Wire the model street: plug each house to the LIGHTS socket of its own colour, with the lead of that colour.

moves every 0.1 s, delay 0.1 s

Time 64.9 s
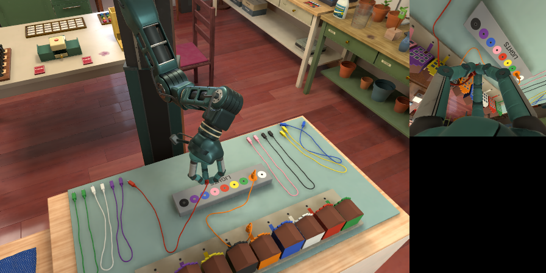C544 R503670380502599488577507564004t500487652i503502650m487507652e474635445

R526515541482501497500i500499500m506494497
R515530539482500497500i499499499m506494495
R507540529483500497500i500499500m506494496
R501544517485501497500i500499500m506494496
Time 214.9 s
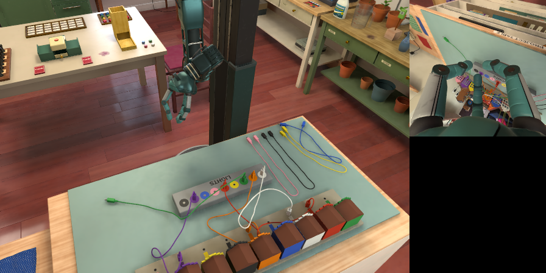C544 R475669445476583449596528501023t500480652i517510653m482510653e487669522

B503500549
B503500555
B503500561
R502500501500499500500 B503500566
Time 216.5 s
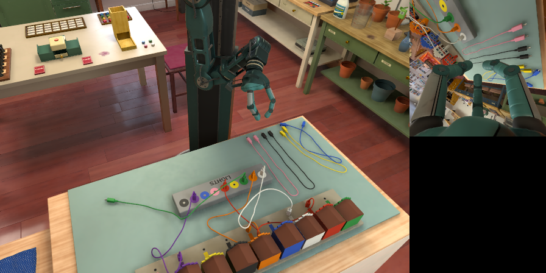C544 R551669451524583449561528574023t500480652i517510653m482510653e501669511

B504500582
B504500579
B504500576
B504500573
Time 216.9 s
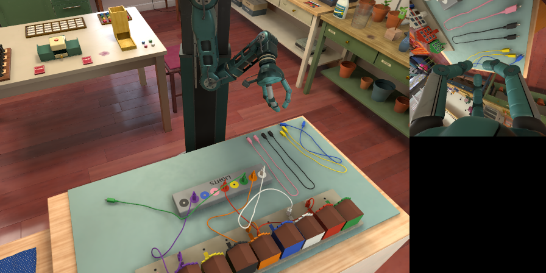C544 R569669464535583456542528586023t500480652i517510653m482510653e506669510

B504500569
B503500563
B503500558
B503500553
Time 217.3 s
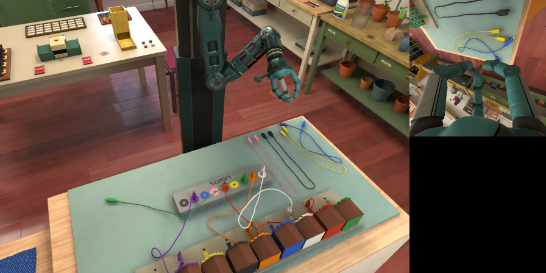C544 R581669478543583464524528593023t500480652i517510653m482510653e510669510

B503500547
R500500499 B502500540
B502500533
B502500527
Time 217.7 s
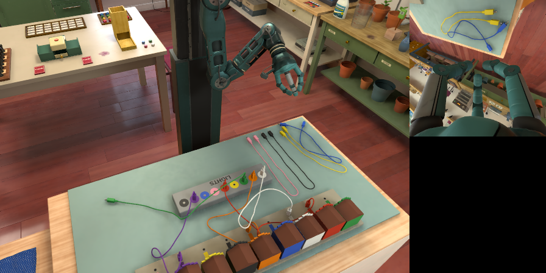C544 R587669488548583470512528595023t500480652i517510653m482510653e513669511

B501500520
B501500513
R499499499500501500500 B500500506
hold
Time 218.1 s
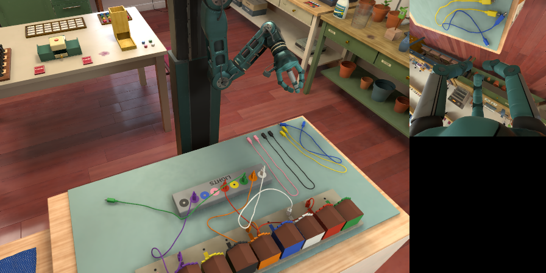C544 R589669492549583472507528596023t500480652i517510653m482510653e514669511

R500500500
hold
R500500500
hold
hold
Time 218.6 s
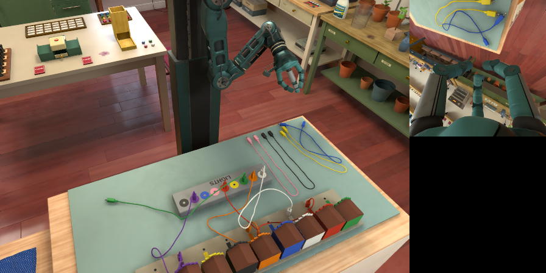C544 R589669492549583472507528596023t500480652i517510653m482510653e514669512

hold
R493501496501504500500
R486502492502508498500
R479504489502514493500
R473506487501518488500
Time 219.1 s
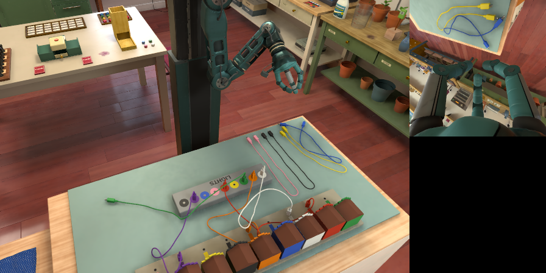C544 R587669491548583471513527596023t500480652i517510653m482510653e513669511

R470507481502522484500
R470508474503524482500
R474508466506525483500
R478508461508526485500
